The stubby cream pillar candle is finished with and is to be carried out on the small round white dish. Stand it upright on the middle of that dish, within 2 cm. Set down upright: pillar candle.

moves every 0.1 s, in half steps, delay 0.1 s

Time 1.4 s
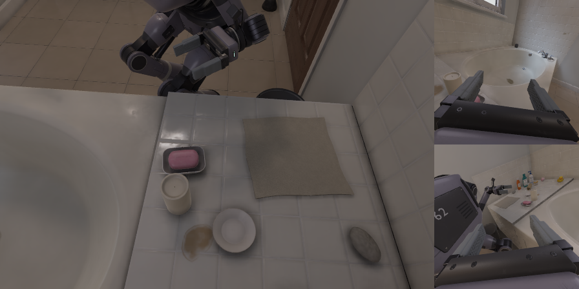C557 R380587455581519445443513419094e356625534 L484606374415513449449503586094e532638462

hold
L499502489504498498500
L497506472509494495500
L496510456515490491500
L498510448519486489500
L499512443523482487500
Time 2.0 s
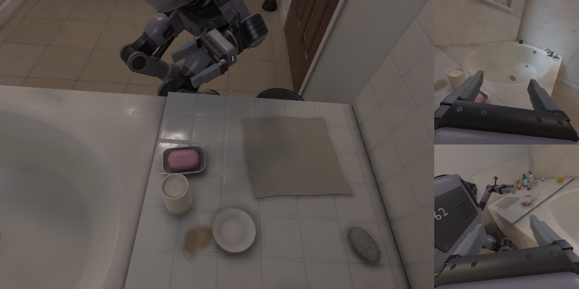C557 R380587455581519445443513419094e356625534 L483607367418522446445499583094e536637456

L497514442524480486500
L498514445524480486500
L498514450523480487500e493500425
L502512456520480488500e428544417
L501510463519480489500e382560414
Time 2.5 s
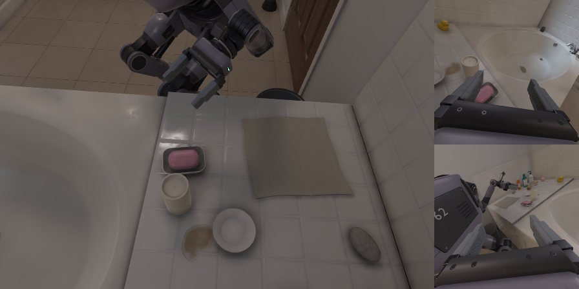C557 R380587455581519445442513419094e356625534 L482611352433544440430490571094e543632438

L499510469517482491500e380544423
L499512466517482491500e393522426
L501514460519480489500e402506428
L501514457521476486500e412492431
L500514454521476486500e425484441
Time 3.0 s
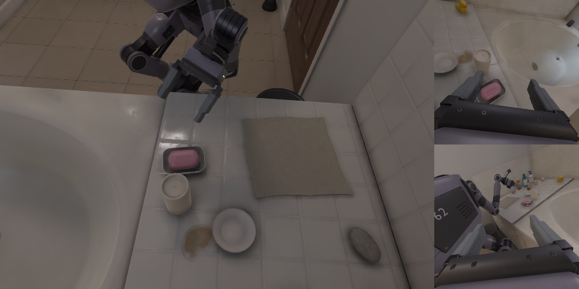C557 R380587455581519445442513419094e356625534 L482614341450560438417487554094e513642417

L500514454518474486500e434480448
L500514454518474486500e441478456
L502514453518474486500e447476461
L501516450517472485500e449474465
L501520450514472486500e449476470
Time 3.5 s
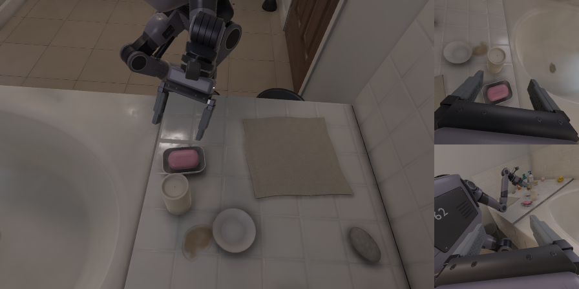C557 R380587455581519445442513419094e356625534 L482619327477578441404492528094e492635401

L501522450513474487500e451476474
L500522454511478489500e458478482
L500522464507484491500e467484490
L500516480504490495500e480492497
L501508493e490498500
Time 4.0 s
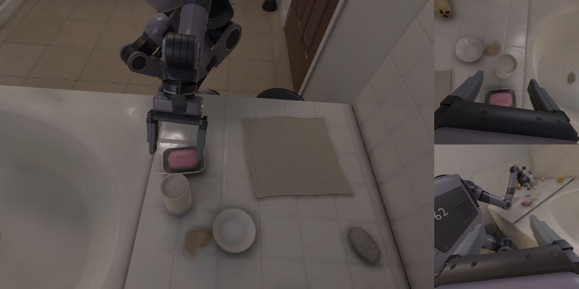C557 R380587455581519445442513419094e356625534 L483624317495584446400500510094e482629396

hold
L500500500
hold
L499510492
L499526482e481500505
L498546470e465498508
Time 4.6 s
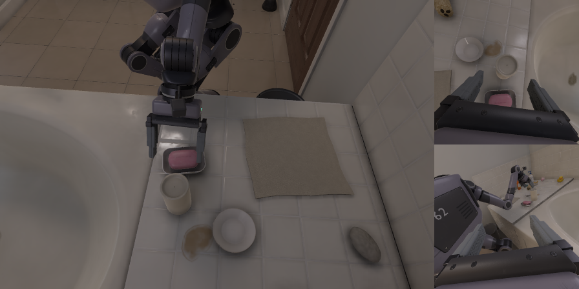C557 R380587455581519445443513419094e356625534 L482625316495584446400500509094e481629396

L495560461e463496509
L496566456e464492507
L497566459e465488503
L496556463e470486499
L498544470e477486497
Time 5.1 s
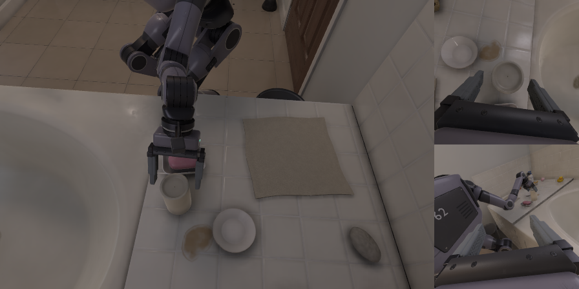C557 R380587455581519445443513419094e356625534 L482640306494584446400500510094e472627398

L497534478e482488496
L498526483e490492497
L499516489e494494498
hold
hold
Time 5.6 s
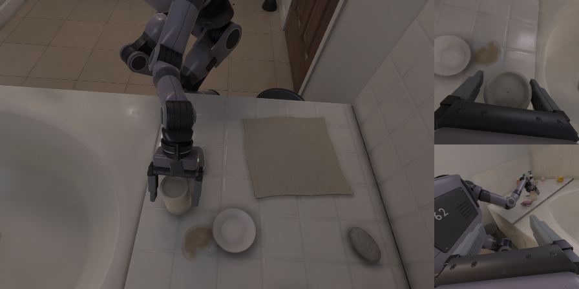C557 R380587455581519445443513419094e356625534 L481649300495584446400500510094e468624396

L500500500498500499460
L500500500500500500460
L500500500500500500460
hold
L500500500500500500460
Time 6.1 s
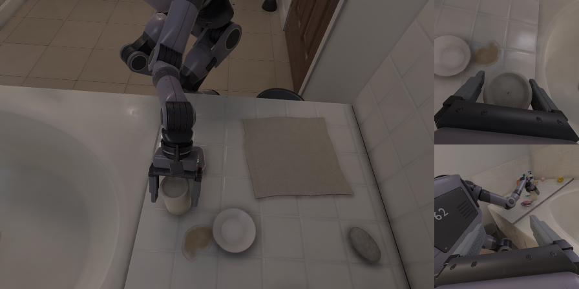C557 R380587455581519445443513419094e356625534 L481649300495584445400500510074e468624396

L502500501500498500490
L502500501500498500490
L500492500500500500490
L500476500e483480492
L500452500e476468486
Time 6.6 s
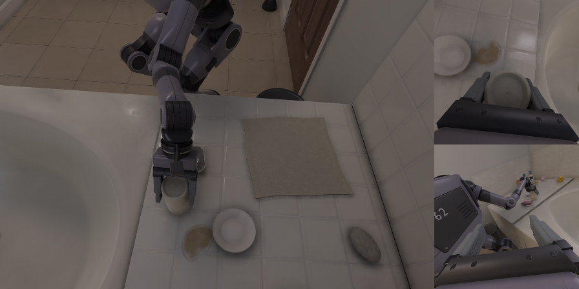C557 R380587455581519445443513419094e356626534 L481649300495584445400500509069e467624397

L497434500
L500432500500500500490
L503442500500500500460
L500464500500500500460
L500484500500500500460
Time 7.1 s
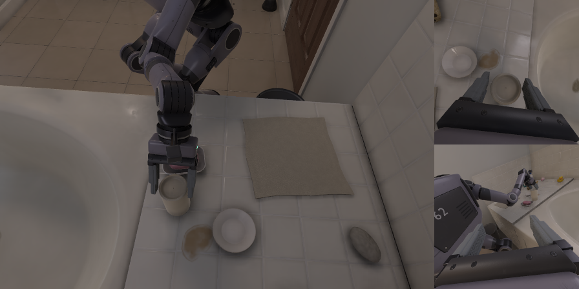C557 R380587455581519445443513419094e356625534 L481634300495583445400500509071e463617393

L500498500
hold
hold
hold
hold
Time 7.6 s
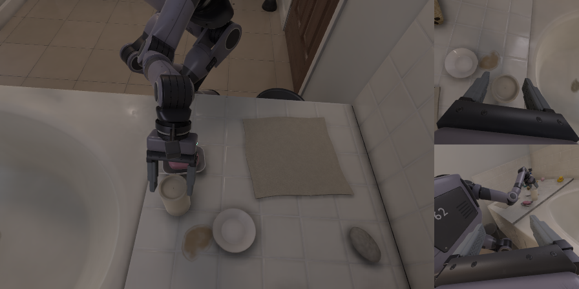C557 R380587455581519445443513419094e356625534 L481632300495583445400500509059e463616392

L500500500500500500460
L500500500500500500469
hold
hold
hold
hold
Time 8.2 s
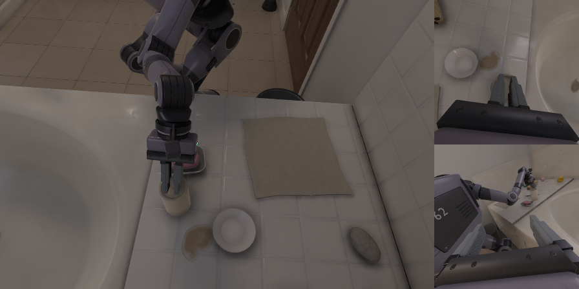C557 R380587455581519445443513419094e356625534 L481632300495583445400500509000e463616392

L500500500500500500540
L500500500500500500540
L500500500500500500540
L500500500500500500540
L500500500500500500540
L500500500500500500540
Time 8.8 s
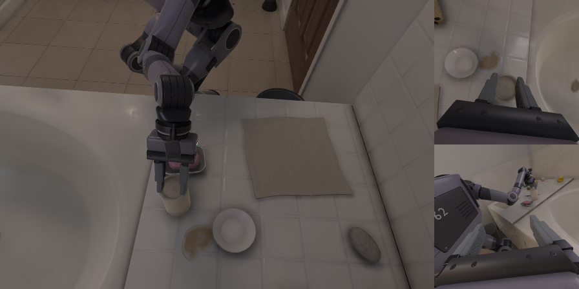C557 R380587455581519445443513419094e356625534 L481632300495583445400500509049e463616392

L500500500500500500540
L500500500500500500516
hold
hold
hold
L500514500
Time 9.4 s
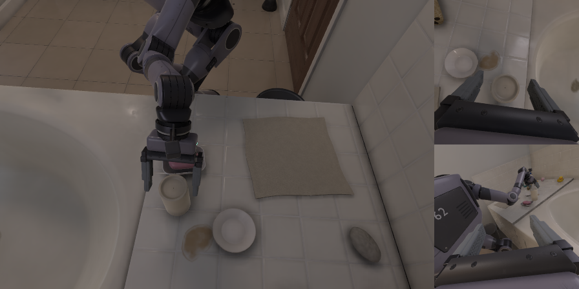C557 R380587455581519445443513419094e356625534 L481632300495583445400500509094e463616392

L500532500
L498546499
L498552499503500500500
L498550499
L501540498
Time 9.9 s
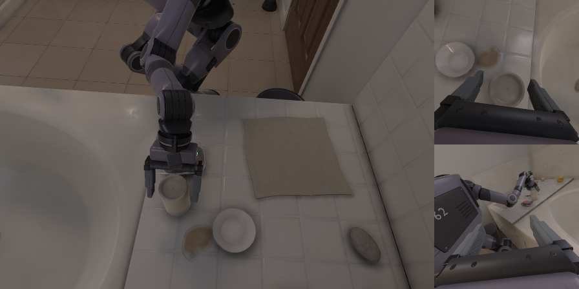C557 R380587455581519445443513419094e356625534 L481642299495584446400500509094e464619394

L500532500
L500524500
L500514500
L500506500
hold
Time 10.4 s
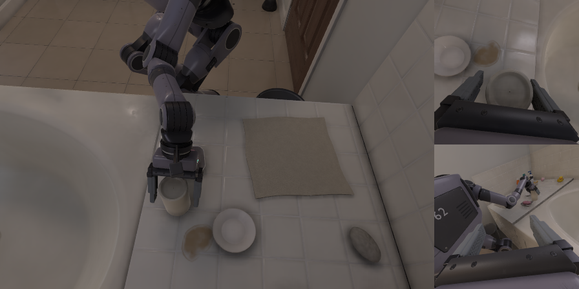C557 R380587455581519445443513419094e356625534 L481649299495584446400500509094e464621396

L500500500500500500460
L500500500500500500460
L500500500500500500460
hold
L503500500500500500460
L501500498500500500490
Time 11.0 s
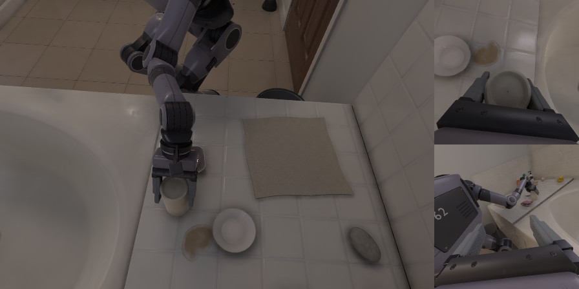C557 R380587455581519445443513419094e356625534 L481649299495584446400500509069e464621396

L501500498500500500490
L500488500500500500490
L500470500
L501446498
L503432500
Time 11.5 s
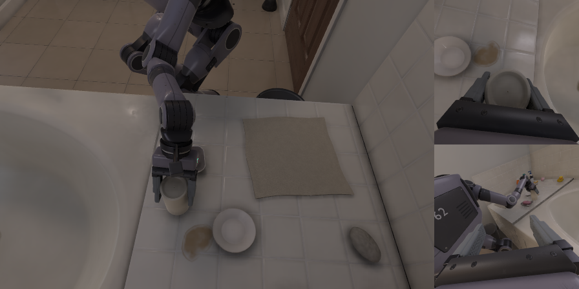C557 R380587455581519445443513419094e356625534 L481647299495584446400500509069e464620395

L500432500
L497440500e500482487
L500462500e502490491
hold
hold
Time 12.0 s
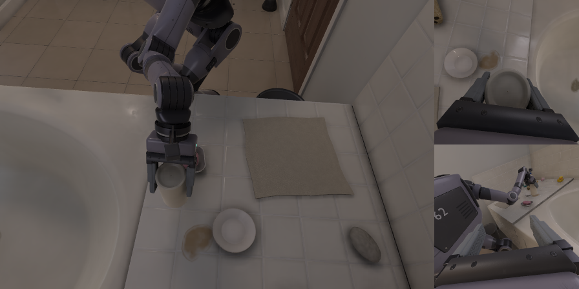C557 R380587455581519445443513419094e356625534 L481632299495584446400500509069e463615391

hold
L526498490500496500500
L555498475500492500500
L578496462499486502500
L589496458497482500500
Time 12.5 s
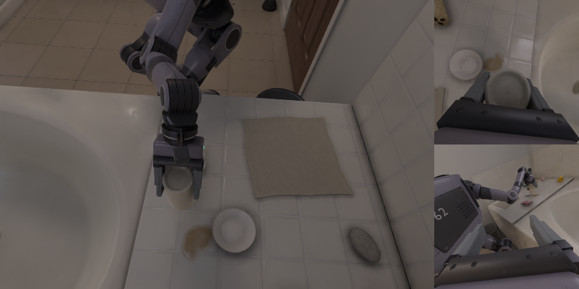C557 R380587455581519445443513419094e356625534 L487632296497584446400500506069e466614389

L596502456500478500500
L596508456500478500500
L587518461498482499500
L572528467498488499500
L549536477500494500500
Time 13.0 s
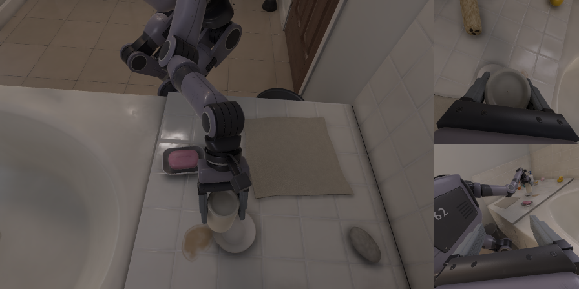C557 R380587455581519445442513419094e356625534 L512634285507584446401500488069e482606379

L528538487
L512538494
L506532499
L500524500
L499516502
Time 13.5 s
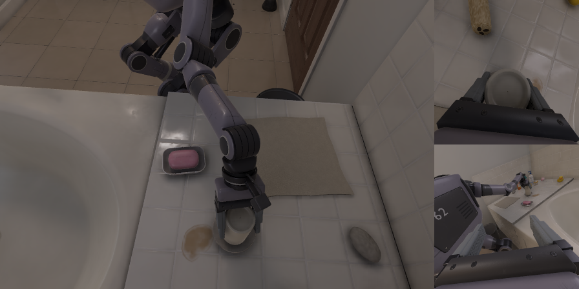C557 R380587455581519445443513419094e356625534 L520645281508584446401500486069e490605378

L499508502
hold
hold
L498508499500500500525
hold
hold
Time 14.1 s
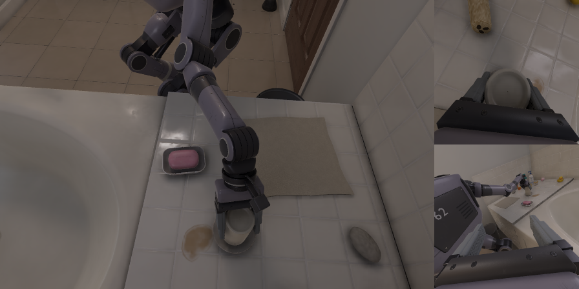C557 R380587455581519445443513419094e356625534 L520646281508583445401500485069e490606378

hold
hold
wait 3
L500504500
hold
L498490509
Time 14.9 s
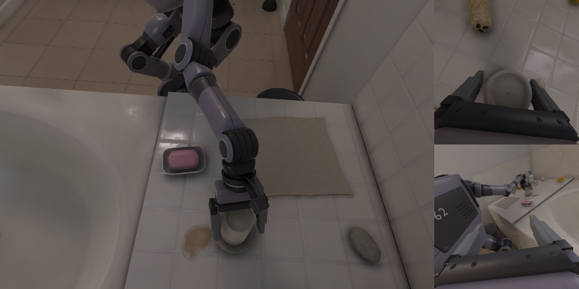C557 R380587455581519445443513419094e356625534 L520648281508583445401500485094e491607378

L497468520
L496448535
L494430546
L494420553e467508510
L492416555e474504507
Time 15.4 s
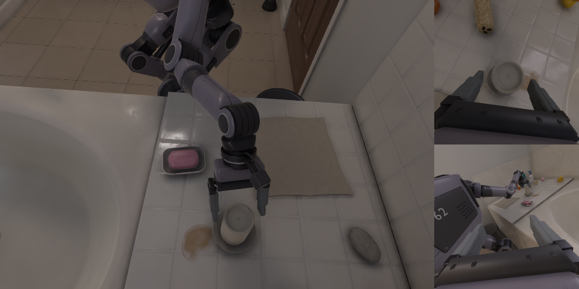C557 R380587455581519445443513419094e356625534 L518634289508583445401500485094e483609381

L492424549
L495440539
L496460525
L499482512
hold
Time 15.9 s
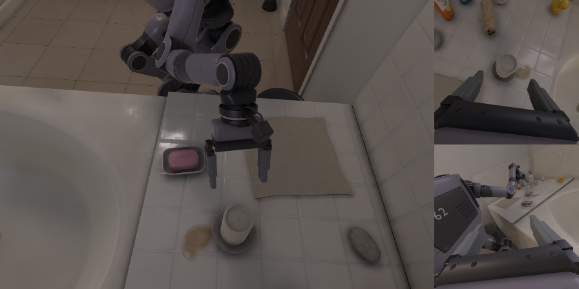C557 R380587455581519445443513419094e356625534 L517618300508583445401500485094e478609382

hold
hold
hold
hold
hold
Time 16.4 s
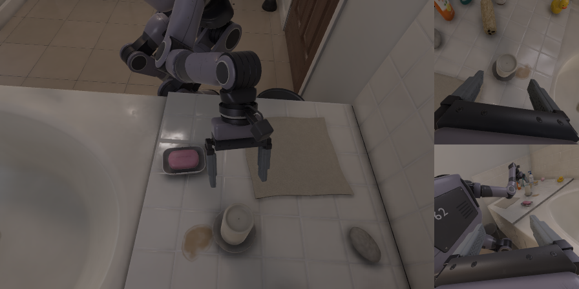C557 R380587455581519445443513419094e356625534 L517618300508583445401500485094e478609382

hold
hold
hold
hold
hold
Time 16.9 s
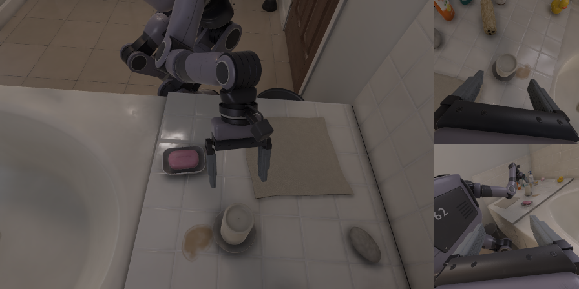C557 R380587455581519445443513419094e356625534 L517618300508583445401500485094e478609382

done
